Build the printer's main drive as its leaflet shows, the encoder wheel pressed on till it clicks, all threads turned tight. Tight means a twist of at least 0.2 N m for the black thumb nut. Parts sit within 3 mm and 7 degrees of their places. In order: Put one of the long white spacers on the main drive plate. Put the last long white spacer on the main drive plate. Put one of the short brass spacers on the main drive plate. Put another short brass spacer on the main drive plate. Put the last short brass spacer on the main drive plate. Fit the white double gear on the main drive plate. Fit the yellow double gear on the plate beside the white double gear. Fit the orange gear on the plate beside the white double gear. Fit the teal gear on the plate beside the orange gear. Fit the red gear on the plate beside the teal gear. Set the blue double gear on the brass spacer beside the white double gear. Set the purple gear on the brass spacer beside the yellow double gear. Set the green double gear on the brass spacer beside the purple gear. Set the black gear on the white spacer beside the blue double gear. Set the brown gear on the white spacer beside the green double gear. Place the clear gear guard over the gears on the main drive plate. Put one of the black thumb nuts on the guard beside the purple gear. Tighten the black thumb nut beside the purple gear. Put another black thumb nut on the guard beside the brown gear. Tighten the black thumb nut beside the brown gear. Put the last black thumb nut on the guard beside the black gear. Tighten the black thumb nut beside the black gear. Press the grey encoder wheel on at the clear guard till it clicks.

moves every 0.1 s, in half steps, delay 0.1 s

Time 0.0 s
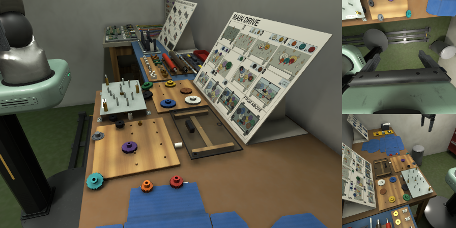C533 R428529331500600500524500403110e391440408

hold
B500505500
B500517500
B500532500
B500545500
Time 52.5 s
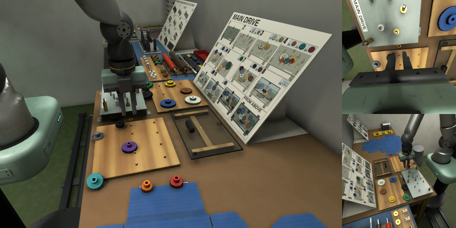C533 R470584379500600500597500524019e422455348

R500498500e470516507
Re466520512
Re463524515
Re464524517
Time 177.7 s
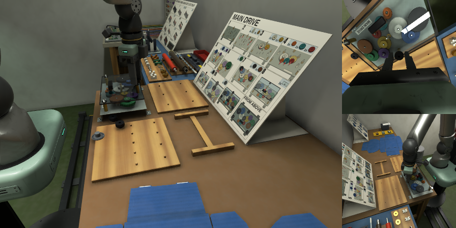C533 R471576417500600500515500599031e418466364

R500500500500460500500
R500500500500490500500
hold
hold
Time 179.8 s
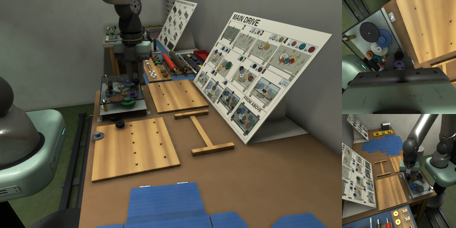C533 R471576417500600500599500488025e415466367

R500502500500608500500
R500502500500610500500
R500502500500610500500
R500502500500608500500
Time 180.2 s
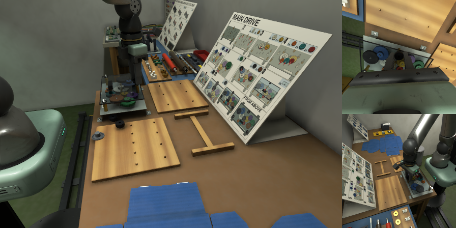C533 R471576417500600500549500413025e414465368

R500502500500610500500
R500502500500610500500
R500502500500610500500
R500502500500610500500
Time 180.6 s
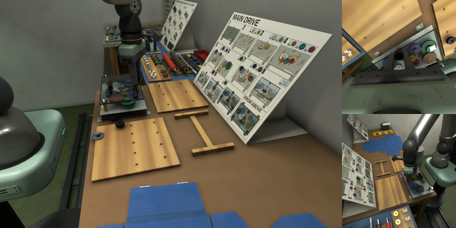C533 R471576417500600500468500405025e413465370

R500502500500608500500
R500502500500608500500
R500502500500610500500
R500502500500610500500
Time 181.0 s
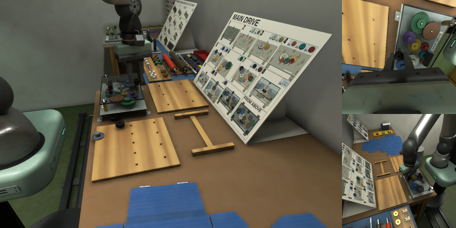C533 R471576417500600500408500460025e413465371

R500502500500610500500
R500502500500608500500
R500502500500602500510
R500502500500564500506
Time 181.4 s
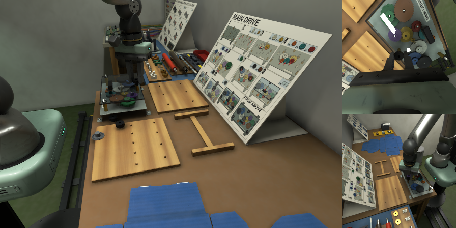C533 R471576417500600500405500532025e412465372

hold
R500500500500502500500
R500500500500492500500
R500500500500454500500
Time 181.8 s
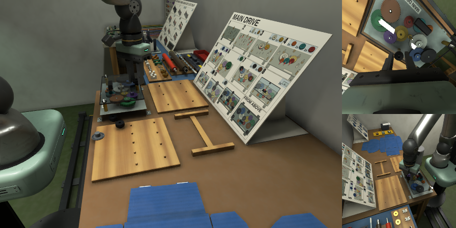C533 R471576417500600500418500557031e412465372

R500500500500412500500
R500500500500394500500
R500500500500390500500
R500500500500390500500
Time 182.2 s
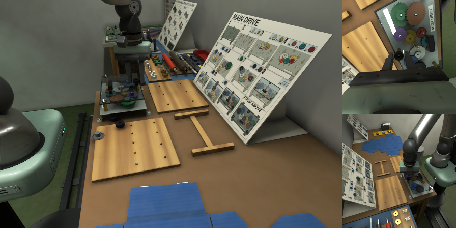C533 R470576417500600500400500495031e412465372

R500500500500390500500
R502500499500392500500
R500500500500392500500
R500500500500390500500
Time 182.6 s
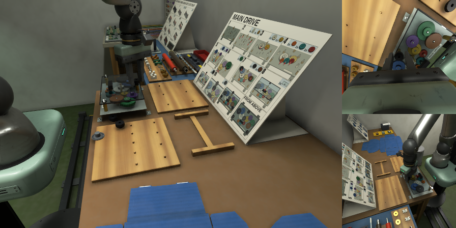C533 R471576417500600500437500422031e413465371

R500500500500390500500
R500500500500392500500e508500489
R500500500500392500500
R501500497500390500500
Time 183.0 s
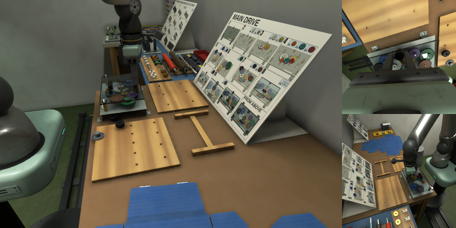C533 R471576417500600500515500401031e414465369

R500500500500390500500
R500500500500392500500
R500500500500392500500
R500500500500390500500
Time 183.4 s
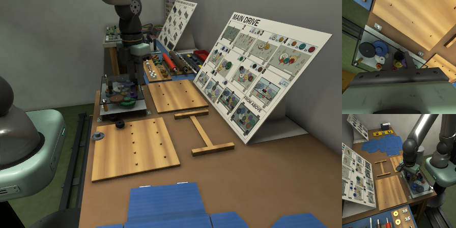C533 R471576417500600500584500445031e415466368

R500500500500390500500
R500500500500392500500
R500500500500392500500
R500500500500390500500
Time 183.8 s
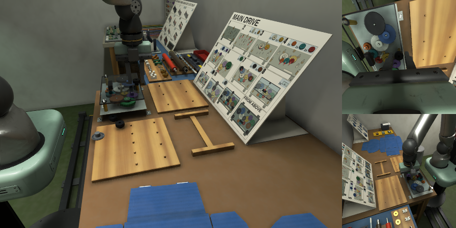C533 R471576417500600500597500526031e416466366

R500500500500390500500
R500500500500390500500
R500500500500390500500
R500500500502392499500
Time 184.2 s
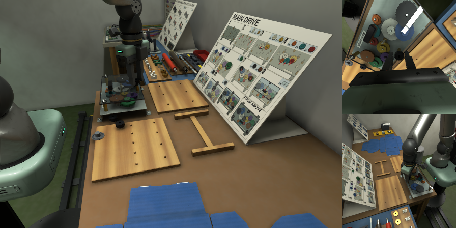C533 R471576417500600500545500589031e418466365

R500500500502400499500
R500500500500438500500
R500500500500478500500
hold
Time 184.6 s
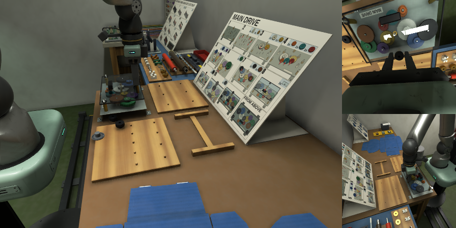C533 R471576417500600500488500599031e419466363

hold
R500500500500502500490
hold
hold
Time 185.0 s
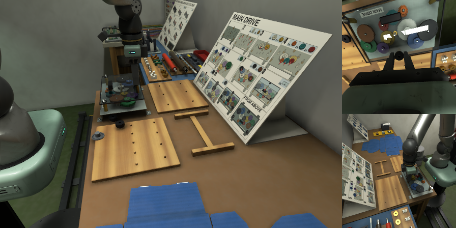C533 R471576417500600500488500599026e419466363

hold
R500500500500508500500
R500500500500546500500
R500500500498588501500
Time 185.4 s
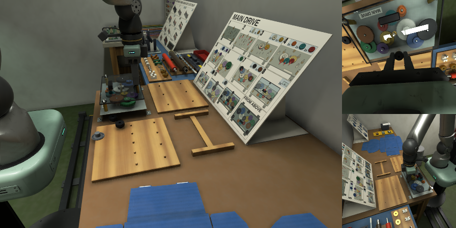C533 R471576417500600500495500600024e419466363

R500500500498604501500
R500500500500608500500
R499500498500610500500
R499500498500610500500
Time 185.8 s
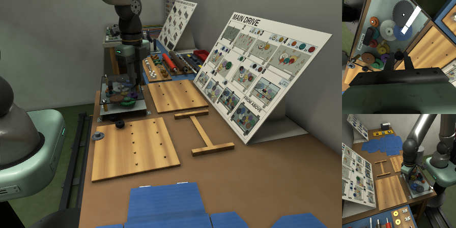C533 R471576417500600500568500573024e417466365

R500500500498610501500
R500500500498608501500
R500500500500608500500
R500500500500610500500
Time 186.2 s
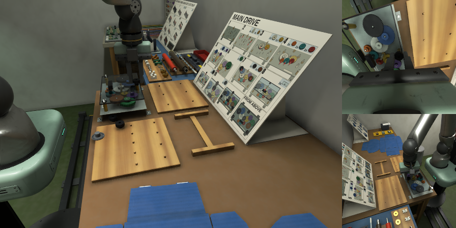C533 R471576417500600500600500499024e416466367

R500500500500610500500
R500500500500610500500
R500500500500610500500
R500500500500608500500
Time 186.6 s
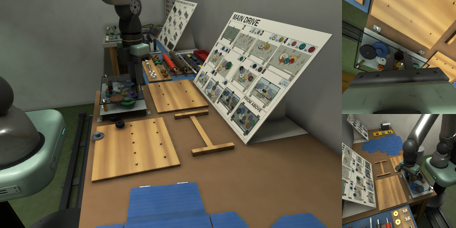C533 R471576417500600500565500424024e415466368

R500500500500608500500
R500500500500610500500
R500500500500610500500
R500500500500608500500
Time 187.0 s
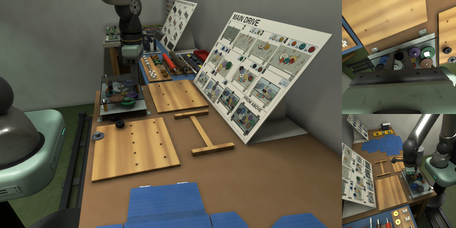C533 R471576417500600500488500401024e414465370

R500500500500608500500
R500500500500610500500
R500500500500610500500
R500500500500610500500
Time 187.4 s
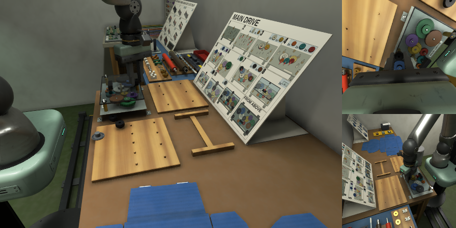C533 R471576417500600500418500443024e413465371

R500500500500608500500
R500500500500608500500
R500500500500610500500
R500500500500602500510
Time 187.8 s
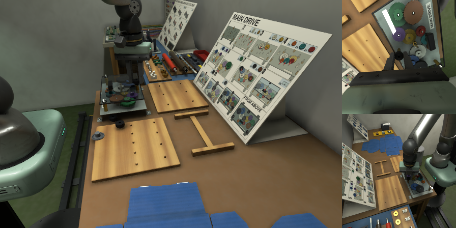C533 R471577417500600500402500522024e412465372

R500500500500562500507
R500500500500522500500
hold
R500502500500492500500
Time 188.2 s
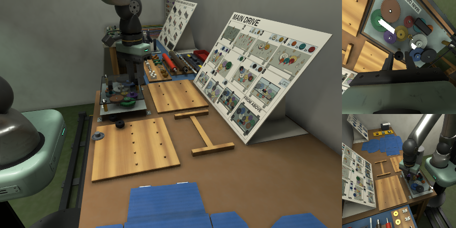C533 R471577417500600500418500558031e412465372

R500500500500452500500
R500500500500412500500
R500500500500394500500
R500500500500390500500
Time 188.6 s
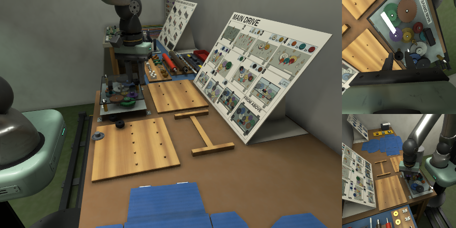C533 R471577417500600500401500516031e412465372

R500500500500390500500
R499500498500392500500
R499500498500392500500
R500500500500390500500
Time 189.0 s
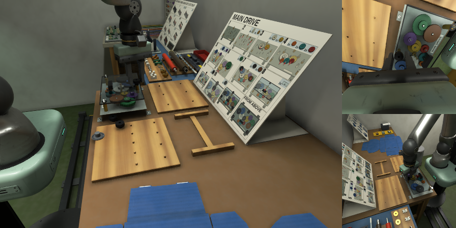C533 R470577417500600500416500446031e413465371

R501500502500390500500
R500500500500392500500
R500498500500392500500
R500498500500390500500e510502489
